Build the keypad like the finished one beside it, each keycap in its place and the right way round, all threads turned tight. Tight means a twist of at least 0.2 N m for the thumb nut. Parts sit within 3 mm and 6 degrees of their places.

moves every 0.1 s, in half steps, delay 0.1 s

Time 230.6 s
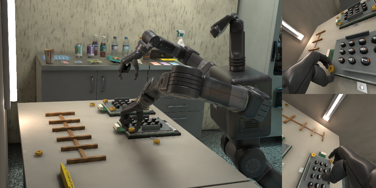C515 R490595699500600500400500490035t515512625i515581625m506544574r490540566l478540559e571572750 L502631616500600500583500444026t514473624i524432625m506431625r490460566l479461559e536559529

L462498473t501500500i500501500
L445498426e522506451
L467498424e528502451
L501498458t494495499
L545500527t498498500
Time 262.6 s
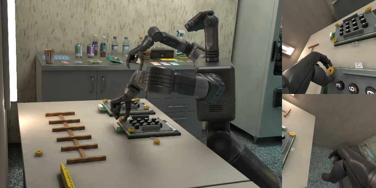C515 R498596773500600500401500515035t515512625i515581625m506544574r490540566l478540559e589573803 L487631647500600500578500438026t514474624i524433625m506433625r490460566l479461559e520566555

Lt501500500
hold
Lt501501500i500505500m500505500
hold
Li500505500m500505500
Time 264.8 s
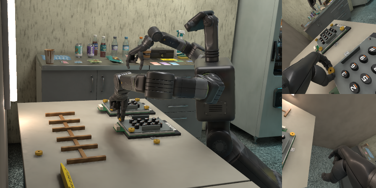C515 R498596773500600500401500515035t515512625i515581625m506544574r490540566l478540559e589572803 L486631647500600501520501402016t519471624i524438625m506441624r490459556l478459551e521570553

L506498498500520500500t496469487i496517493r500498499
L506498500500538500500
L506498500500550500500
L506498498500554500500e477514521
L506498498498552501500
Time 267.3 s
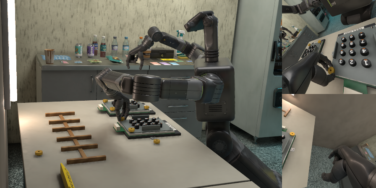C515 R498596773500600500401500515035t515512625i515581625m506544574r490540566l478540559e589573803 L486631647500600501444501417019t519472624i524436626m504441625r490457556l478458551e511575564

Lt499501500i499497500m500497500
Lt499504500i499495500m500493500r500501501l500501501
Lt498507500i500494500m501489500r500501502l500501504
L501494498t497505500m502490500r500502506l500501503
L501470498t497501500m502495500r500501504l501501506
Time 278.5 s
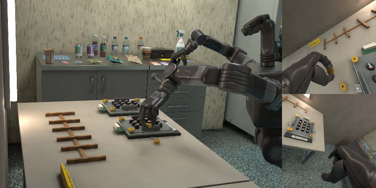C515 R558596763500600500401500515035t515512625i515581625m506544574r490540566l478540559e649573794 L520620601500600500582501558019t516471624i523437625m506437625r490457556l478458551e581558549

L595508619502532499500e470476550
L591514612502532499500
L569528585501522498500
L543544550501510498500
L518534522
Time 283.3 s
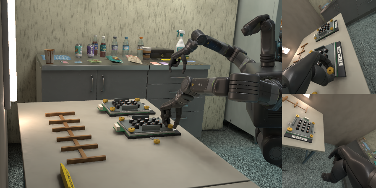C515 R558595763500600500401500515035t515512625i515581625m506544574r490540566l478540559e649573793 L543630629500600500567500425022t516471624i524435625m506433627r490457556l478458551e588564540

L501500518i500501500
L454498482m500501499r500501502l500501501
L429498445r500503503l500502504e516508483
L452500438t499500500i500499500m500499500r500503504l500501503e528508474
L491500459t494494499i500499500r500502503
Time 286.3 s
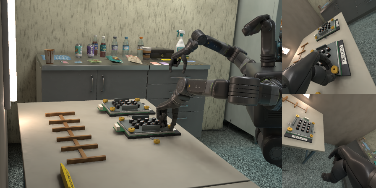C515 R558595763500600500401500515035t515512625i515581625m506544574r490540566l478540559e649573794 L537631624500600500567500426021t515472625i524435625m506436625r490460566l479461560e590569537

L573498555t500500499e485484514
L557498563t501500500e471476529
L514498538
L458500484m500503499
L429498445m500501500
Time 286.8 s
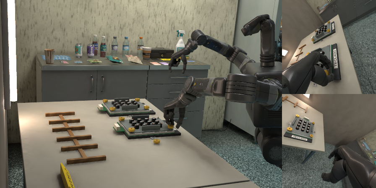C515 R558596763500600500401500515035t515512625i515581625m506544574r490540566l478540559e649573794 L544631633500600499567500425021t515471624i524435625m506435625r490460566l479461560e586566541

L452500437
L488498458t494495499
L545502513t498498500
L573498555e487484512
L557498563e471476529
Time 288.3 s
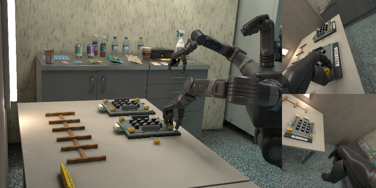C515 R558596763500600500401500515035t515512625i515581625m506544574r490540566l478540559e649573794 L546631632500600500567500425022t515471624i524435625m506434626r490460566l479461560e586565541

L429500445
L449500435
L488498458
L545502515
L573498555e485486514
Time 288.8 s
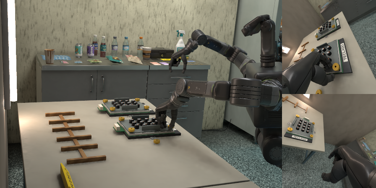C515 R558595763500600500401500515035t515512625i515581625m506544574r490540566l478540559e649573793 L538631623500600500567500426021t515471625i524435625m506436625r490460566l479461560e590568537

L557498563e471476529
L514498538
L458500484
L429500445
L452500437
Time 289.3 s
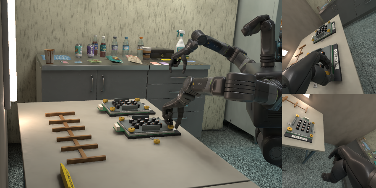C515 R558596763500600500401500515035t515512625i515581625m506544574r490540566l478540559e649573794 L541631630500600500567499425024t519474625i524435625m506435625r490460566l479461560e587567540

L489498459
L545500513
L571498555e485482514
L557498563e471476529
L516498537
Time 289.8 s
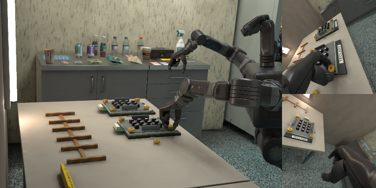C515 R558595763500600500401500515035t515512625i515581625m506544574r490540566l478540559e649572793 L544631630500600500567500426024t515471624i524434625m506431626r490460566l479461560e587566540

L458498484
L429498445
L452500437
L486500458
L530502511
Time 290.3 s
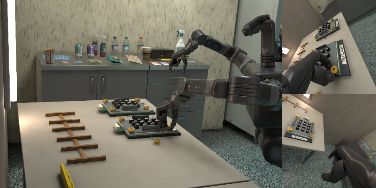C515 R558595763500600500401500515035t515512625i515581625m506544574r490540566l478540559e649573793 L537631624500600500567500426021t515472625i524435625m506436625r490460566l479461560e590568537

L548498547e484482517
L542496547
hold
hold
hold
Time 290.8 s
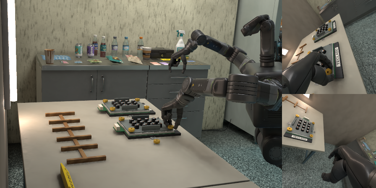C515 R558596763500600500401500515035t515512625i515581625m506544574r490540566l478540559e649573794 L543631630500600500567500426022t515471624i524435625m506434626r490460566l479461560e587566540

hold
L516500504t500501500i500498500m500501499
L527500507502500499500
L517500516
L489498513
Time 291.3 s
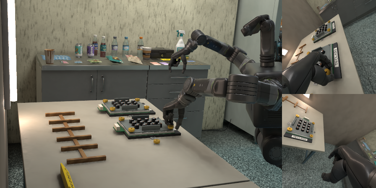C515 R558596763500600500401500515035t515512625i515581625m506544574r490540566l478540559e649573793 L546631631500600500567500425023t514472624i524434625m506434625r490460566l479461560e587566540

L452498482m500499500
L429498445
L452498437
L488498456
L542504511e507492496
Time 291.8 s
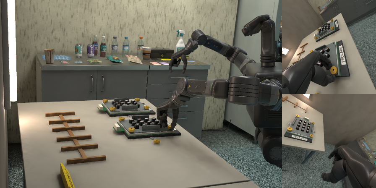C515 R559595763500600500401500515035t515512625i515581625m506544574r490540566l478540559e649573794 L537631624500600501567501425024t515473625i524434625m507435625r490460566l479461560e590568537

L571500553
L554498562
L514498538i500504500
L457496487i500501500m500502500
L429500445
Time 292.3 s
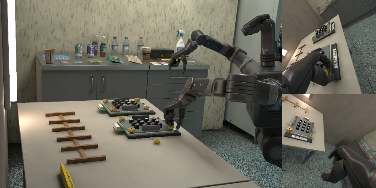C515 R558596763500600500401500515035t515512625i515581625m506544574r490540566l478540559e649572793 L544631633500600500567500425024t515472624i524434625m506433625r490460566l479461560e586566541

L450500437
L488500456
L542504511e507496496
L571500553e486480516
L557498563
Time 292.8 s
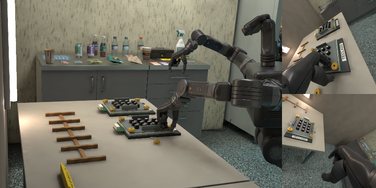C515 R558595763500600500401500515035t515512625i515581625m506544574r490540566l478540559e649572793 L541631626500600501567501426026t515473625i524429626m506434625r490460566l479461560e589566538

L514498538
L459496486m500502499
L429498445
L450498437
L488500456m499497501
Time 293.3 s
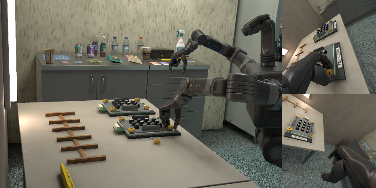C515 R559595763500600500401500515035t515512625i515581625m506544574r490540566l478540559e649572793 L538631626500600501566500425024t517475625i524434625m507439623r490460566l479461560e589567538

L543502513
L571498555e485484514
L557496565e471476529
L514496538i500504500
L458498484i500501500
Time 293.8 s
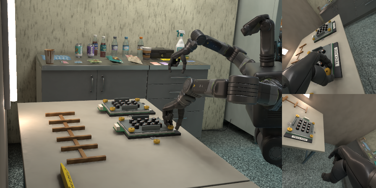C515 R558596763500600500401500515035t515512625i515581625m506544574r490540566l478540559e649573793 L546631632500600500567500426025t515473625i524433625m506433625r490460566l479461560e586565541

L429500445
L450500437
L483498455
L521502501
L532498533
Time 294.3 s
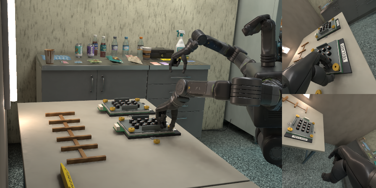C515 R558595763500600500401500515035t515512625i515581625m506544574r490540566l478540559e649573793 L537632623500600501567500425024t515473625i524434625m506434625r490460566l479461560e590568537

L526496534e484484517
hold
hold
L501500498t501500500
hold
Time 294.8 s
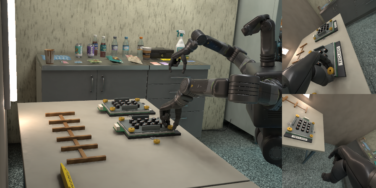C515 R558595763500600500401500515035t515512625i515581625m506544574r490540566l478540559e649572794 L541631628500600501567500425024t514473625i524434625m506434625r490460566l479461560e588566539

Lt500494500i500505500m500504500
hold
Lt500499500i500505500m500505500
Lt501496499i499502499m500501500
Lt502483495i498508497m500506497r500500499l500499499
Lt503470489i498514495m500511494r500500497l501500497
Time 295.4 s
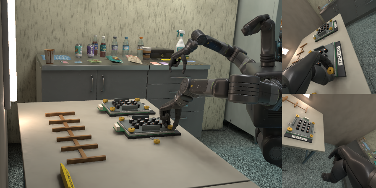C515 R558595763500600500401500515035t515512625i515581625m506544574r490540566l478540559e649572793 L541631628500600501567500425019t515471625i524436625m506437625r490460566l478461559e588566539

L502500499499510502500t504463483i497518493m499515492l501500497
L500498500501530502500t505464484i497518493m499515493r500500497l501499497
L502498499500544500500i497519493r500500497l501500497
L500498500500550500500t504466485m500514494l500500498
L502498501500552500500m500513494r500500497l500500498
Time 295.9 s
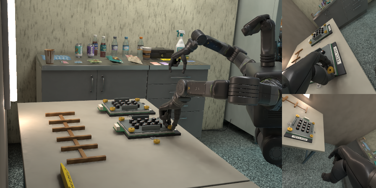C515 R558595763500600500401500515035t515512625i515581625m506544574r490540566l478540559e649572793 L541631628500600500546500411016t518469624i524436626m505439624r490460561l479461555e588568539

L504498501500552500500
L504498501500552500500t499466485r500499497l500499498
L504498501500552500500e478512516
L505498503500542500500t496467485l500499498
Lr499499498
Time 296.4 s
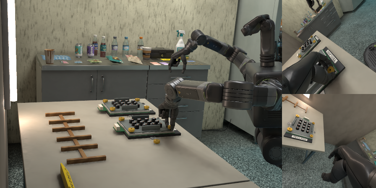C515 R558596763500600500401500515035t515512625i515581625m506544574r490540566l478540559e649573794 L541632628500600500506500400015t521468624i525437626m505440624r491459558l479459552e584571541

L506498500500508500500
hold
Lt494467485m501511495r500498499l500499500
L506498500500504500500
L506498500500520500500
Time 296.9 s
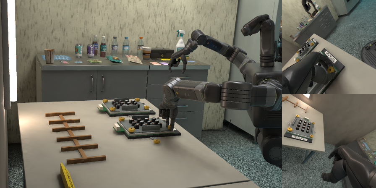C515 R558595763500600500401500515035t515512625i515581625m506544574r490540566l478540559e649573794 L541631628500600501503501400015t520468624i525436626m505440624r490457556l478458551e584572542

L506498500500538500500t493467485
L506498500500550500500
L506498500500552500500e471504529
L508498500498552501500
L508498500498550501500t492467484
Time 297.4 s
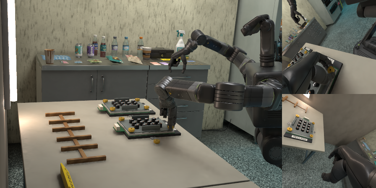C515 R558595763500600500401500515035t515512625i515581625m506544574r490540566l478540559e649572794 L541631628500600501467501406015t520468624i525436626m505440624r490457556l478458551e578573547

L508498500500536500500
Lt491467484
hold
Lt490467484
hold
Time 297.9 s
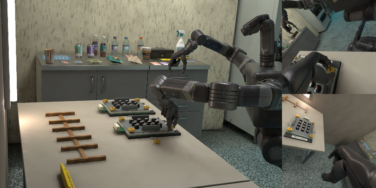C515 R558595763500600500401500515035t515512625i515581625m506544574r490540566l478540559e649572794 L540631628500600501454501411015t520468624i525436626m505440624r490457556l478458551e575574549

Lt495483494i498510497m501506498
L510496497t501500500i500500501m500501500
Lt500501500i500499500m500499500
Lt500501500i500498500m500498500
Lt499501499i500498499m500497499
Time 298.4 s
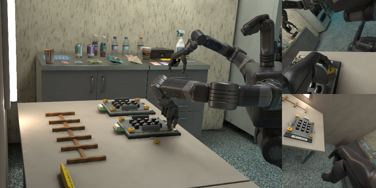C515 R558596763500600500401500515035t515512625i515581625m506544574r490540566l478540559e649572794 L541631628500600501453501412020t520472625i525435626m505438625r490457556l478458551e575574549

Lt500501499i500497499m500498499
L501498498498500501500t498507500i500493500m501492500r500502504l501502502
Lt496507500i499495500m501490500r500501503l500501503
L499482498t496504500m501493501r500502507l501502506
L501454498m501498501r500501504l500501504
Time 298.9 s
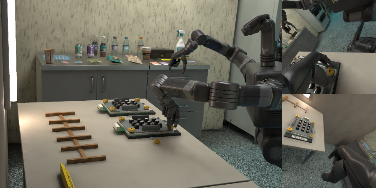C515 R558596763500600500401500515035t515512625i515581625m506544574r490540566l478540559e649572793 L542630628500600500452500412035t517478624i524429625m506427625r490458560l478460554e575574549

L495446489500484500500m501501501r500500504e515478488
L486466471500458500500t499500500r500500502l500500502e533482468
L473488447500426500500r500500502e556492445
L462496430500402500500r500500502e572502431
L455496419500386500500r500500502l501500501e582502434
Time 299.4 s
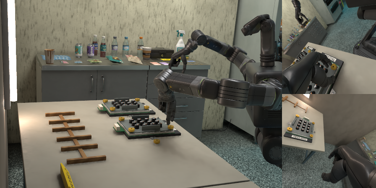C515 R558596763500600500401500515035t515512625i515581625m506544574r490540566l478540559e649572793 L536623619500600500495500400035t515478624i524429625m507428626r490459565l478461558e586571540

L455496417500382500500r500501501e580500443
L457502425501386502500r500501501e565502457
L461514434501396502500l500500501e545504473
L473532454500424500500
L484550473500460500500
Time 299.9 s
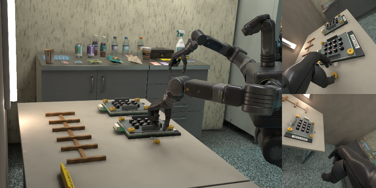C515 R558595763500600500401500515035t515512625i515581625m506544574r490540566l478540559e649572793 L526626602500600501575501434035t515478624i524429625m507428626r490460566l479461560e599572531

L495550489
L499530496
hold
hold
hold
hold
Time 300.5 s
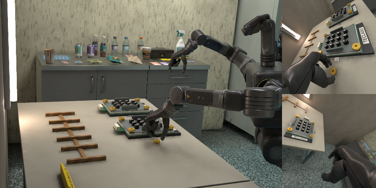C515 R558595763500600500401500515035t515512625i515581625m506544574r490540566l478540559e649572793 L525633600500600500579500438035t515478624i524429625m507428626r490460566l479461560e599574530

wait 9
L501498502
hold
hold
hold
L502518501
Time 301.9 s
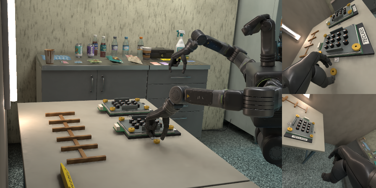C515 R558595763500600500401500515035t515512625i515581625m506544574r490540566l478540559e649572793 L525633601500600500579500438035t515478624i524429625m507428626r490460566l479461560e599573531

L502534501
L502530501
hold
L500500500
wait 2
L502500499498500501500t500495500i500506500m500506500
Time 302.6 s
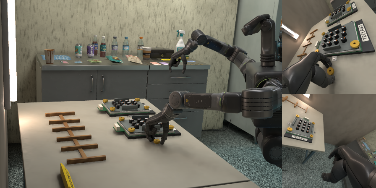C515 R558595763500600500401500515035t515512625i515581625m506544574r490540566l478540559e649572793 L525638601500600500579500438035t515478624i524429625m507428626r490460566l479461560e598575531

Lt500489500i500511500m500512500
Lt500497500i500501500m500502499
Lt501492498i499503499m499504498r500500498l500500498
Lt501489496i499504498m499504497r500500497
Lt501488497i499507498m500507498l501500497
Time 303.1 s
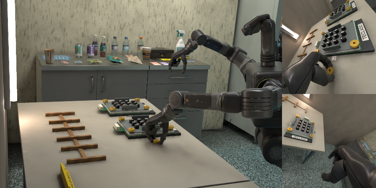C515 R558595763500600500401500515035t515512625i515581625m506544574r490540566l478540559e649572793 L525638601500600500579500438021t515471624i524434625m506435625r490460565l479461559e598575531

Lr500500497
L500494500r500500497l501499497
L500476500r500500497
L502454499t500489497r500500497l500500498
L502442499r500500497l500500498e508480500
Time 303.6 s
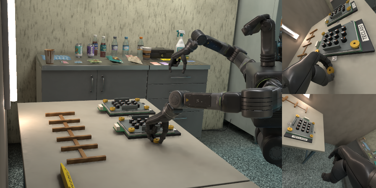C515 R558595763500600500401500515035t515512625i515581625m506544574r490540566l478540559e649572793 L525636601500600500579500438019t515470624i524435625m507436625r490460561l479460555e598574531

L502446499l500500498e504482501
L500464500t501488497i499506499r500499498l500499498
Ll500499498
Lm499506498r499499499
hold
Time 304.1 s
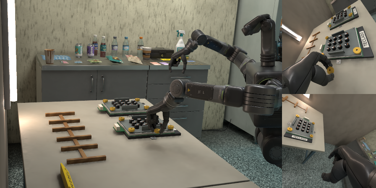C515 R558595763500600500401500515035t515512625i515581625m506544574r490540566l478540559e649572793 L525627601500600500579500438019t515470624i524435625m507436625r491459557l479459552e599571531

L502498499i499507498r499499499l500499499
L502488508500492500500
L504472524500478500500
L505466555500462500500r500498499
L508478589498452501500e433476549
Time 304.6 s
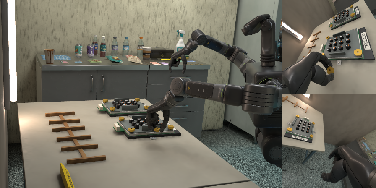C515 R558595763500600500401500515035t515512625i515581625m506544574r490540566l478540559e649572793 L526624604500600500584500446019t515470624i524435625m506436625r490458556l478458551e596568533

L509492618498444501500e405476576
L509500632500438500500e390466605
L509496639502436501500e389450638
L509496641502436501500e397454661
L512500636500436500500e414462677
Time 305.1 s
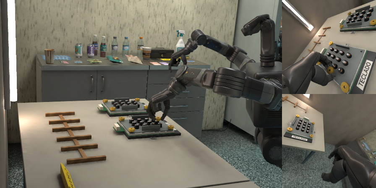C515 R558595763500600500401500515035t515512625i515581625m506544574r490540566l478540559e649572793 L527622634500600499600500493019t515470624i524435625m506436625r490457556l478458551e571559561

L512500634500432500500e431476689
L511508615501438502500e454492672
L509528578501464502500
L506536538
L505526509
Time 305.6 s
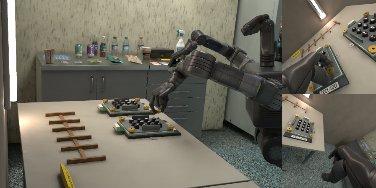C515 R558596764500600500401500515035t515512625i515581625m506544574r490540566l478540559e649572793 L529626662500600498593500537019t515470624i524435625m506436625r490457556l478458551e560559595

L502508499
L501500498502500499500
L502498499
hold
hold
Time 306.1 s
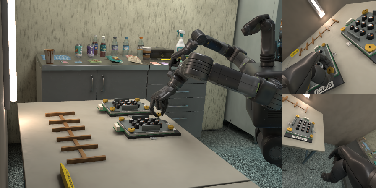C515 R558596763500600500401500515035t515512625i515581625m506544574r490540566l478540559e649572793 L529629663500600499593500537019t515470624i524435625m506436625r490457556l478458551e560560596

hold
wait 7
L501496496
hold
hold
hold
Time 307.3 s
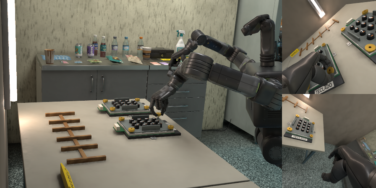C515 R558596763500600500401500515035t515512625i515581625m506544574r490540566l478540559e649572793 L529628662500600499593500537019t515470624i524435625m506436625r490457556l478458551e560559595

L503500497
L503502495
L501506496t500489497
L501506496
L501506498
L501504498498504501500
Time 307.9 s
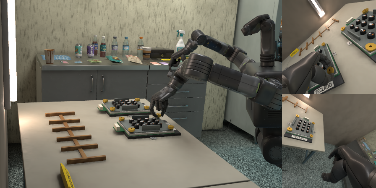C515 R558596763500600500401500515035t515512625i515581625m506544574r490540566l478540559e649572793 L529630662500600500593500537019t515470624i524436625m506436625r490457556l478458551e559560595

L501504498498522501500
L501500498500546500500e506496461
L503498495502568499500
L503498495502580499500
L503498495500588500500e515514419
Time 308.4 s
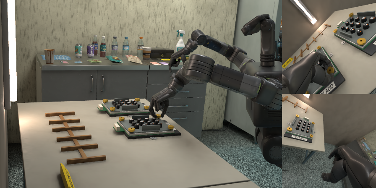C515 R558595763500600500401500515035t515512625i515581625m506544574r490540566l478540559e649572793 L529631662500600499600500503019t515470624i524435625m506437624r490457556l478458551e561561584

L501496496500588500500
L501492496501560502500e514506453
L503490497502526501500e509496479
L503490497
hold
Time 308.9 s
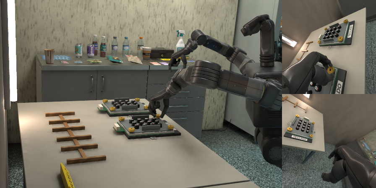C515 R558595763500600500401500515035t515512625i515581625m506544574r490540566l478540559e649572794 L529630662499600499589500455019t515469624i524435625m506437625r490457556l478458551e564562574

hold
hold
L500494500502512499500t499495499i499504499m500502499
L498496501501526498500t500501500i500501500m500501500
L498498499501536498500i500499500m500499500
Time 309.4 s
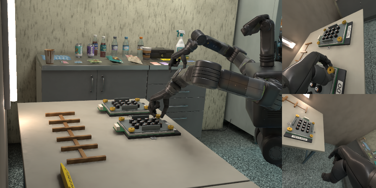C515 R558595763500600500401500515035t515512625i515581625m506544574r490540566l478540559e649572794 L529630662500600500585500448020t515470624i524434626m505437625r490457556l478458551e564563572

L500498500502538499500
L500500500502538499500
L504500501500534500500
L524502510500522500500t500498500i500501500m500501500e500500500
L543502519t499497500e497494511
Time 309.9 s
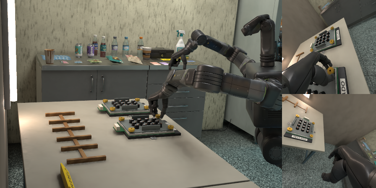C515 R558596763500600500401500515035t515512625i515581625m506544574r490540566l478540559e649572793 L530630663500600500567500426022t516471624i524434626m505434625r490457556l478458551e565565569

L530500525e493492521
L498500517t500499500m500505498
L453498480t500501500m500501499r500501502l500501501
L431500444r500502504l500502504
L451500435t498501500m501498501r500501503l500501503
